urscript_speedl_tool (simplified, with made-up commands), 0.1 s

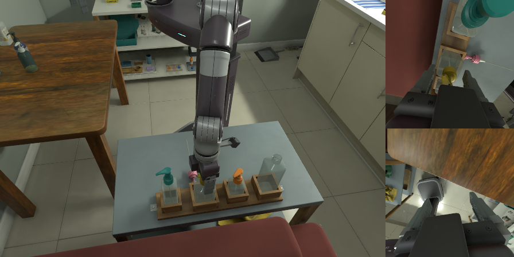R -508 419 1161, 0 100 0, -68 0 73, 94. L 39 655 415, 0 100 -1, -25 1 97, 69. Camera 789, 0 72 69, 100 0 0

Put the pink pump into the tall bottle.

right: speedl(in_tool([0.002, -0.003, 0.000, 0.00, 0.00, 0.00]), a=5)
right: rq_move(0)
left: speedl(in_tool([-0.003, -0.003, -0.108, -0.01, 0.00, -0.09]), a=5)
left: rq_move(67)
